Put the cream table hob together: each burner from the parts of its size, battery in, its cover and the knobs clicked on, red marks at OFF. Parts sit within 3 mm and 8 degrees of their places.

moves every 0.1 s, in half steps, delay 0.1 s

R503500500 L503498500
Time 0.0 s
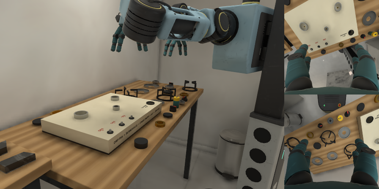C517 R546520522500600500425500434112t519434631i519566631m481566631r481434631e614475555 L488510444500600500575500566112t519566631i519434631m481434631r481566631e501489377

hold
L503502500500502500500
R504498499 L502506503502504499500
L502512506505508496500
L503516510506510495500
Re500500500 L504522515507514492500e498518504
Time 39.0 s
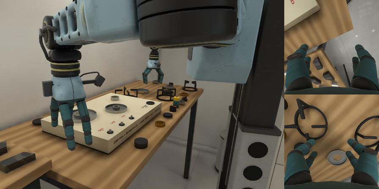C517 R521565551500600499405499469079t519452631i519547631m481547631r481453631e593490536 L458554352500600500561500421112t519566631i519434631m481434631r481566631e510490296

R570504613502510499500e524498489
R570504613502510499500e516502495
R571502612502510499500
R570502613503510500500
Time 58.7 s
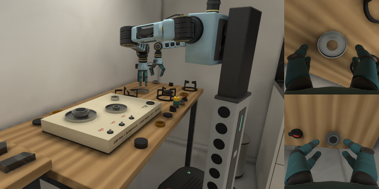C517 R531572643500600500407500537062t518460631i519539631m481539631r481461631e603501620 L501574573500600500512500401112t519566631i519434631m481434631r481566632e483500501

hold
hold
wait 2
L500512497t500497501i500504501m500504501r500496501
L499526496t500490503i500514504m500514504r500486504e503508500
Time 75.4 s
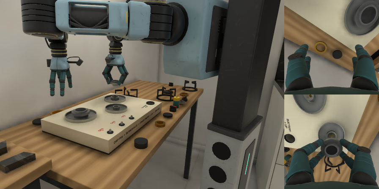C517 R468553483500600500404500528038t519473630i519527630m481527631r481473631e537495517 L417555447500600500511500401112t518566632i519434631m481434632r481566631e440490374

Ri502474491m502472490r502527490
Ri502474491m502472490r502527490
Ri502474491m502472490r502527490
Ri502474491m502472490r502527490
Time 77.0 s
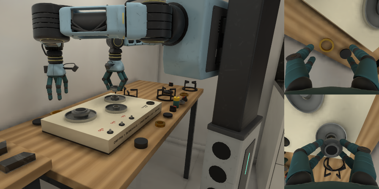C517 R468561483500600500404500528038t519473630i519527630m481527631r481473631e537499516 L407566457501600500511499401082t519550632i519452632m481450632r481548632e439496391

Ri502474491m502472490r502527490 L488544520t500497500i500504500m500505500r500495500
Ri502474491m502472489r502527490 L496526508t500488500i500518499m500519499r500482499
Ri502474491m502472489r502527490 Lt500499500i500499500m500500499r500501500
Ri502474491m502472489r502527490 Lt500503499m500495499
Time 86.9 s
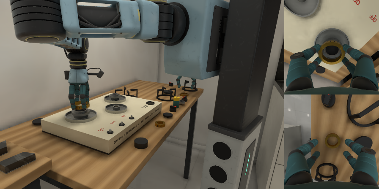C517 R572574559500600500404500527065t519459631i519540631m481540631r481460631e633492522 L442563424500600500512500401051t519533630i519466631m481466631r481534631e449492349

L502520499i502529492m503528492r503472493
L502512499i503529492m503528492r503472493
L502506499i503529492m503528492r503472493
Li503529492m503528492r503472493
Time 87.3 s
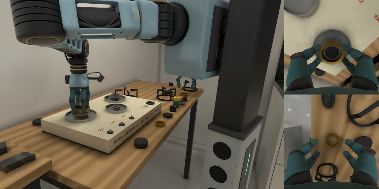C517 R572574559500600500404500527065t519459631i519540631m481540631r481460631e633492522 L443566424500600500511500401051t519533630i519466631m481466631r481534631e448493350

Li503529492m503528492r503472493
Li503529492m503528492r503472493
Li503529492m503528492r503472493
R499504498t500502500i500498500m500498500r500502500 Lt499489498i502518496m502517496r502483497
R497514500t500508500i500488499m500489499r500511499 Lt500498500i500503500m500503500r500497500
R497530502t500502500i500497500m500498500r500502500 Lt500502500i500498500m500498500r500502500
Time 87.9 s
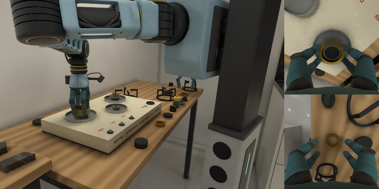C517 R572575560500600500404500527059t519462631i519537631m481537631r481462631e633492523 L443566424500600500511500401052t519534630i519465631m481466631r481535631e448493350

R497548502t500510499i500486498m500486498r500514498 Lt500504500i500497500m500497500r500503500
R498556501t500500501i500501500m500501500r500499500 L502492499t500508500i500493500m500492500r500507500
R500550500501498502500t500499500 L499476498t500512500i500488500m500488500r500512500
R500536500 L491460502t499508500i500491500m500491500r500509500
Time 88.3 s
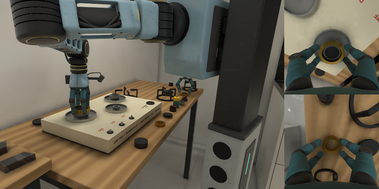C517 R572584560500600500404500527051t519466631i519533630m481533631r481467631e630494525 L442565424500600500511500401068t519543631i519458631m481458631r481542631e448493349

Rt500499500 L474454505i500495500r500504500
L451460512i500499500m500499500
L422476520
L398490528t500500501e476492547
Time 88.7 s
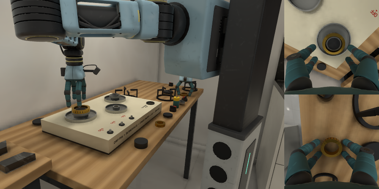C517 R572586560500600500403500526054t519465631i519535631m481535631r481465631e629494526 L435558426500600500511500401076t518546630i519454631m481454631r481546631e447492351

L385502534e471494558
L380512535e471496568
L382528533
L389540530
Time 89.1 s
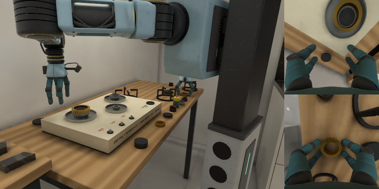C517 R571586560500600500403500526054t519465631i519535631m481535631r481465631e629494526 L415560432501600500511500401076t518546631i519454631m481454631r481546631e442491362

L398554526
L416560522
L444558513
L469548506
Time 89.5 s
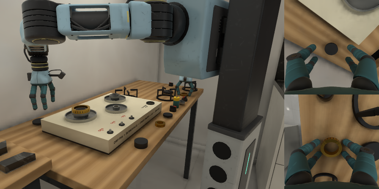C517 R571586560500600500403500526054t519465631i519535631m481535631r481465631e629494526 L399570436501600500511499401076t518546631i519454631m481454631r481546631e440495374

L488528501
hold
L500504497501498502500
R502500499
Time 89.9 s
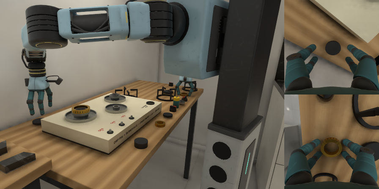C517 R572586560499600500403499526054t519465631i519535631m481535631r481465631e629494525 L398573437500600500512500401076t518546631i519454631m481454631r481546631e440497376

hold
hold
hold
Rt500510500i500491500m500491500r500509500
Rt500512500i500488500m500488500r500512500
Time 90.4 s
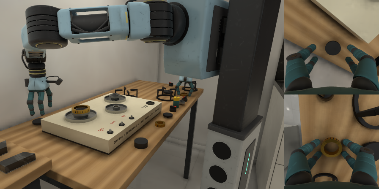C517 R572586560499600500403499526051t519467631i519533631m481534631r481466631e629494526 L398574437500600500512500401076t518546631i519454631m481454631r481546631e440497376

Rt500511500i500488500m500488500r500512500
Rt500503499i500495499m500495499r500505499
Rt500509497i500485496m500484496r500515496
Rt500517494i500474491m500473490r500526491
Rt500518494i500473490m500471489r500528490 L502498499
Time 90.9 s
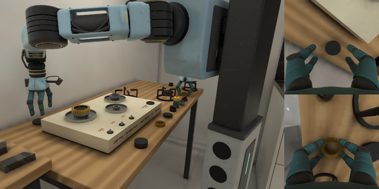C517 R572587560499600500403499526036t519474631i519526631m481527631r481473631e629494526 L398574437500600500512500401076t518546631i519454631m481454631r481546631e440497376

Rr500527490
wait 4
R500490497
R499472496
R494448492
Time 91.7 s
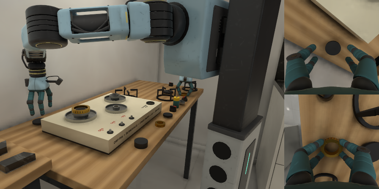C517 R572586560500600500403500526036t519475630i519526631m481527631r481473631e630494525 L398573437500600500512500401076t518546631i519454631m481454631r481546631e440497376

R483418485
R469402473
R455408461
R438428449
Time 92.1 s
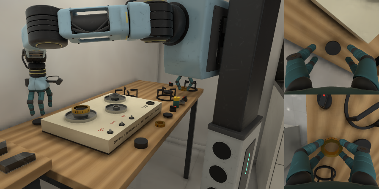C517 R568572557499600500403499526036t519475630i519526631m481527631r481473631e632491523 L398573437500600500512500401076t518546631i519454631m481454631r481546631e440497376

R418454437
R404474425
R398484420
R397488416
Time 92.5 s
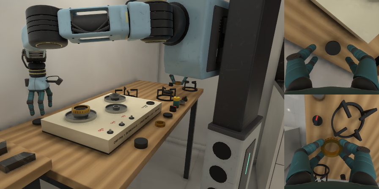C517 R554565547500600500403500526035t519475630i519526631m481527631r481473631e625493529 L398573437500600500512500401076t518546631i519454631m481454631r481546631e440497376

R397486416e410516544
R397486416
R396486418
R396488418
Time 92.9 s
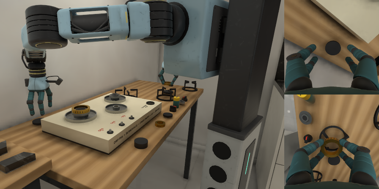C517 R535563532500600500403500526035t519475630i519526631m481527631r481473631e609497536 L398573437500600500512500401076t518546631i519454631m481454631r481546631e440497376

R396488418
R398488417
R397486416e374510504
R398486417e374508494
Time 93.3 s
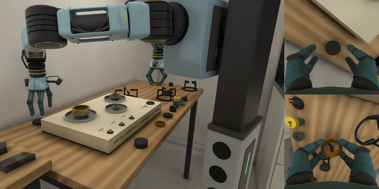C517 R517561518500600501403500526035t519475630i519526631m481527631r481473631e588500539 L398574437500600500512500401076t518546631i519454631m481454631r481546631e440497376

R398486417e374504484
R398488417e375506473
R398488417e378504463
R396488418e379504452
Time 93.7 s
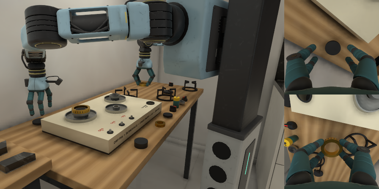C517 R499559504501600500403500526035t519475630i519526631m481527631r481473631e565500535 L398574437500600500512500401076t518546631i519454631m481454631r481546631e440497376

R398486420e386500444
R399486422e391498435
R402488422e398498427
R412494429e415496429
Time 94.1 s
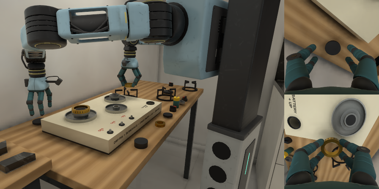C517 R480557490501600501403501526035t519475630i519526631m481527631r481473631e546500524 L398574437500600500512500401076t518546631i519454631m481454631r481546631e440496376

R433506446
R456512466
R481512485t499516495i501473489m501472489r501526490
R495506496
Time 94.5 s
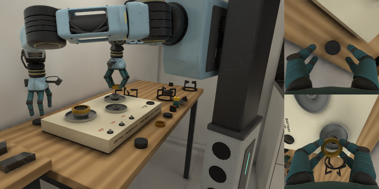C517 R469558481500600500403500526035t519475630i519526631m481527631r481473631e537501515 L397574436500600500512500401076t518546631i519454631m481454631r481546631e440497376

Ri501474490m501472489r501527490
hold
hold
hold
hold
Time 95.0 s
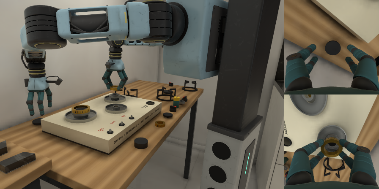C517 R468559481500600500403500526035t519474630i519526631m481527631r481473631e537501515 L398574437500600500512500401076t518546631i519454631m481454631r481546631e440497376

R504498502
hold
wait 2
R503510500
R501522502i501474490m501472489r501527490
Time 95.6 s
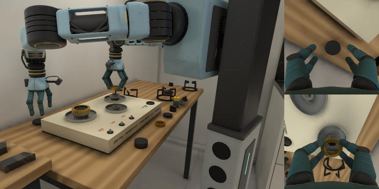C517 R468559481500600500403500526035t519474630i519526631m481527631r481473631e537501515 L398574437500600500512500401076t518546631i519454631m481454631r481546631e440497376

R500532500i501474490m501472489r501527490
R500530500i501474490m501472489r501527490
R503526500i501474490m501472489r501527490
R503520500i501474490m501472489r501527490
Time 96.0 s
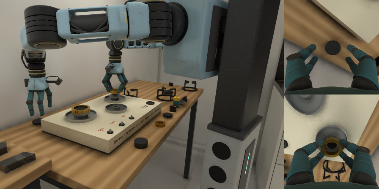C517 R468564481500600500403500526035t519474630i519526631m481527631r481473631e537504514 L398574437500600500512500401076t518546631i519454631m481454631r481546631e440497376

R503512500i501474490m501472489r501527490
Ri501474490m501472489r501527490
Ri501474490m501472489r501527490
Ri501474490m501472490r501527490
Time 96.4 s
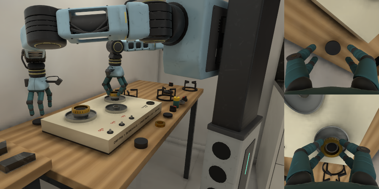C517 R468566481500600500403500526035t519474630i519526631m481527631r481473631e537504514 L398574437500600500512500401076t518546631i519454631m481454631r481546631e440497376

Ri501474490m501472490r501527490
Ri501474490m501472490r501527490
Rt500508498i501486496m501485496r501514496 L500504497t500490500i500505500m500505500r500490500
Rt500500501i500499500m500500499r500499500 L496514495
Rt500498500i500502500m500502500r500498500 L494524492t500496500m500505500r500495500
Rt500496500i500504500m500504500r500497500 L491532492t500498500i500505500m500505500r500497500
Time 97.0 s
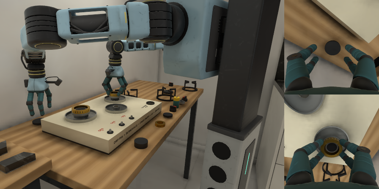C517 R468566481500600500403500526038t519473631i519527631m481528631r481472631e537504514 L397575436500600500512500401064t518538632i519458631m481458631r481539631e440498376

R503488500t500490499i500510500m500510500r500491500 L492536493i500505500m500505500r500498500
R507468502t499479500i500522500m500520500r500479500 L496540495t500500499i500501500m500501500r500499500
R516456511500502500500t499484500i500517500m500516500r500483500 L500538497t500494499i500508499m500509499r500490499
R534454524500504500500i500510500m500509500r500490500 L503534498t500499500i500501500m500501500r500499500
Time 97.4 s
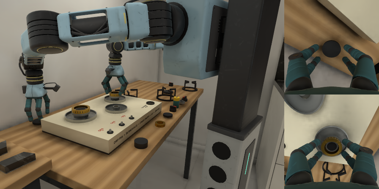C517 R468563481500600500403499526068t519457631i519541631m481542631r481458631e537503515 L395582435501600500512500401060t518537631i519461631m481462631r481537631e440501378

R557464544500506500500t500498500 L503524498i500501500m500501500
R583480565499506498500e571488566 L503514500
R601490578499508498500
R609498585499508498500
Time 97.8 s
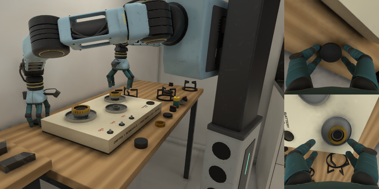C517 R478558489499600500404499529078t518453631i519547631m481547631r481453631e549501526 L395586435500600500512500401056t518536631i519464631m481464631r481536631e440502379

R613500587499510498500
R613500587499510498500
R613500587500510497500
R613500587500510497500e626486532
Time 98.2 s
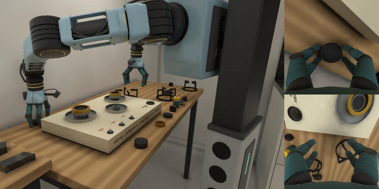C517 R497558504499600500406499534078t519453631i519547631m481547631r481453631e570501536 L395587435500600500512500401056t518536631i519464631m481464631r481536631e440502379

R613502587500508497500
R613500587500508497500
R615500586500510497500
R613500587500510497500
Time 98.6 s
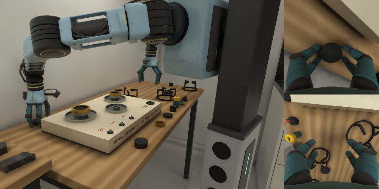C517 R516558519499600500408499539078t519453631i519547631m481547631r481453631e593498539 L395586435500600500512500401056t518536631i519464631m481464631r481536631e440502379

R611502584499510498500
R606504582500508500500
R592512570502508499500
R568522551
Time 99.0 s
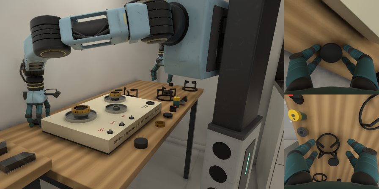C517 R534558534499600499410499544078t519453631i519547631m481547631r481453631e613496535 L395586435500600500512500401056t518536631i519464631m481464631r481536631e440502379

R540524529
R520516512
hold
R503500500
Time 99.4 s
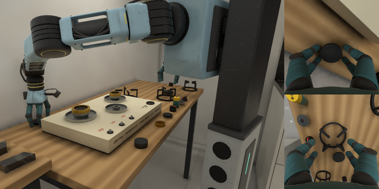C517 R541562539500600500411500546078t519453631i519547631m481547631r481453631e617495533 L395586435500600500512500401056t518536631i519464631m481464631r481536631e440502379

hold
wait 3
R499498496
hold
hold
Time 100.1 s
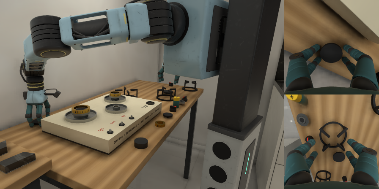C517 R541562539500600500411500546078t519453631i519547631m481547631r481453631e617495533 L395586435500600500512500401056t518536631i519464631m481464631r481536631e440502379

hold
R500500500
hold
hold
Lt500488500i500512500m500512500r500488500
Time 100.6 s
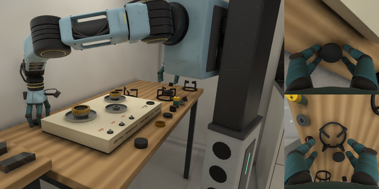C517 R541562539500600500411500545078t519453631i519547631m481547631r481453631e616495533 L395586435500600500512500401056t518536631i519464631m481464631r481536631e440502379

hold
Lt500489500i500512500m500511500r500489500
Lt500496498i500507498m500507498r500494498
Lt500489496i500518494m500519494r500483494
Lt500482493i500528489m500530489r500473489
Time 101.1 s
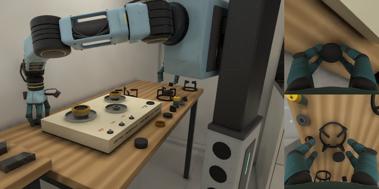C517 R541562539500600500411500546078t519453631i519547631m481547631r481453631e616496533 L395586435500600500512500401041t519528631i519471631m481471631r481528631e440502379

Lt500481494i500528490r500473490
Lm500528490
Lt499483495
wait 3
L503486500
L503468500
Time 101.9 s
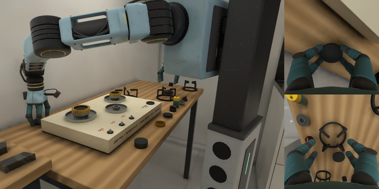C517 R541562539500600500411500546078t519453631i519547631m481547631r481453631e616495533 L395586435500600500512500401039t519527630i519472631m481472631r481527631e440502379

L510440503
L520412510
L540404522e497458482
L562414538
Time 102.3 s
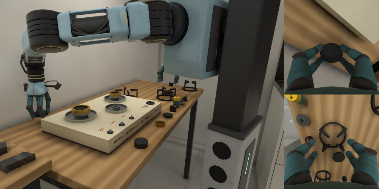C517 R541562539500600500411500546078t519453631i519547631m481547631r481453631e616496533 L398574437500600501512501401039t519527630i519472631m481472631r481527631e440497375

L583434552
L599454562
L607468566
L614474569
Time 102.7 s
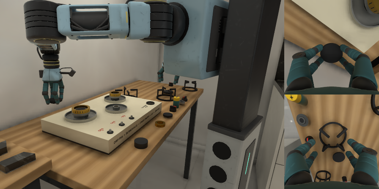C517 R541562539500600500411500546078t519453631i519547631m481547631r481453631e616496533 L413565447499600500512500401039t519527630i519472631m481472631r481527631e439493376

L615476570e496490544
L614476569
L612476570
L612476570
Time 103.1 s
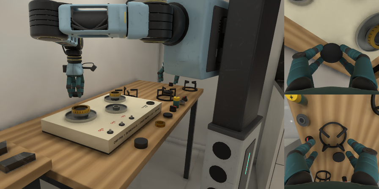C517 R541562539500600500411500546078t519453631i519547631m481547631r481453631e616496533 L433561459500600500512500401039t519527630i519472631m481472631r481527631e439492384

L612476570
L611476568e507488578
L610476567
L606478565
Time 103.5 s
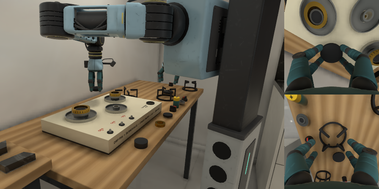C517 R541562539500600500411500546078t519453631i519547631m481547631r481453631e616496533 L452557472500600500512500401039t519527630i519472631m481472631r481527631e440490397

L594488556
L571500543
L545508526
hold
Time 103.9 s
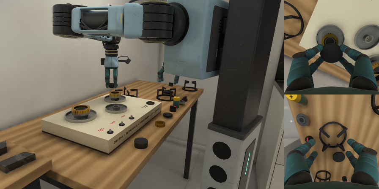C517 R541562539500600500411500546078t519453631i519547631m481547631r481453631e616496533 L466556480500600500512500401039t519527630i519472631m481472631r481527631e443491408

hold
hold
hold
hold
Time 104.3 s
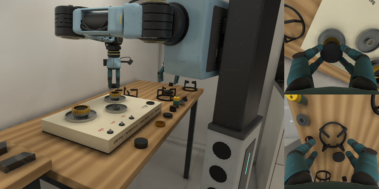C517 R541562539500600500411500546078t519453631i519547631m481547631r481453631e616496533 L466557481500600500512500401039t519527630i519472631m481472631r481527631e443491408

R499512498t500505500i500495500m500495500r500505500 L506512498
R497526502 L509524498
R495546504500498500500t500505500i500495500m500495500r500505500 L509532498
R495558504i500497500m500496500r500503500e478510507 L506532498
R496556501t500509499i500486499m500486499r500514499 L503528498
